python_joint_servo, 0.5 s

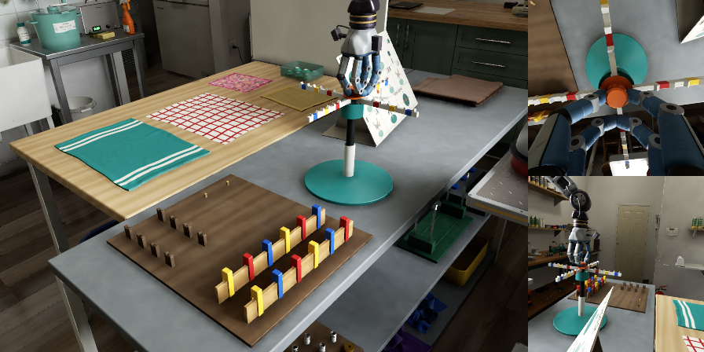R joints -18 13 119 1 49 116, 638 141 1127, -1 1 -100, -13 -99 0, 19, tips 19 -17 146, 18 19 146, -18 5 141, -18 -4 142. Torso joints 511. Base. Camera 80 1076 1499, 60 -63 -49, -74 -67 -4
arm.servo_j([-0.323, 0.219, 2.076, 0.013, 0.859, 2.018])
arm.gripper.move(0.019)
arm.move_thumb(0.019, -0.017, 0.146)
arm.move_index(0.018, 0.019, 0.146)
arm.move_middle(-0.018, 0.005, 0.141)
arm.move_ring(-0.018, -0.004, 0.142)
torso.move(0.511)
base.move(0.000, 0.000, 0.000)

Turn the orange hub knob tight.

arm.servo_j([-0.307, 0.210, 2.085, 0.017, 0.855, 1.629])
arm.gripper.move(0.004)
arm.move_thumb(0.018, 0.018, 0.125)
arm.move_index(0.020, -0.029, 0.113)
arm.move_middle(-0.018, -0.027, 0.118)
arm.move_ring(-0.018, 0.028, 0.117)
